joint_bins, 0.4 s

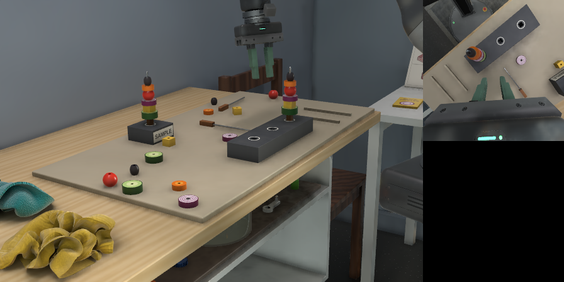R joints -14 40 73 6 78 28, 560 84 156, -21 6 -98, 27 96 0, 28. Torso joints 477. Base. Camera -525 1080 461, 75 -58 -31, -62 -79 -3

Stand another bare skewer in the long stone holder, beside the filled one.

113 130 141 106 73 113 66 128 128 128 128
